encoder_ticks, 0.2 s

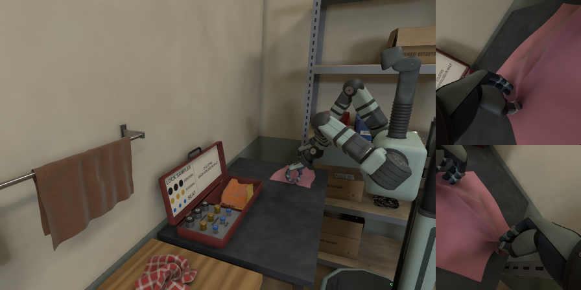R joints 150 -3 -21 132 -25 15 -18, 456 -251 58, 1 1 -100, 100 10 1, 0, tips 13 28 104, 17 41 105, 4 40 105, -11 38 102. L joints 120 -17 60 98 67 9 28, 459 -74 13, 1 1 -100, -100 -9 -1, 29, tips 12 -18 105, 18 -61 105, 3 -59 106, -11 -45 102. Torso joints 598. Base. Camera 158 1208 616, 49 -82 -30, -86 -51 -2
3756,2019,1809,3544,1765,2223,1849,0,13,28,104,17,41,105,4,40,105,-11,38,102,3415,1860,2735,3162,2810,2155,2372,29,12,-18,105,18,-61,105,3,-59,106,-11,-45,102,598,0,0,2048

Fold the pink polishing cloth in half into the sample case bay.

3756,2019,1810,3543,1765,2221,1849,0,15,51,95,16,27,98,4,34,102,-11,39,102,3411,1859,2732,3162,2809,2155,2373,12,12,-24,104,18,-62,105,3,-58,106,-11,-40,102,597,0,0,2048
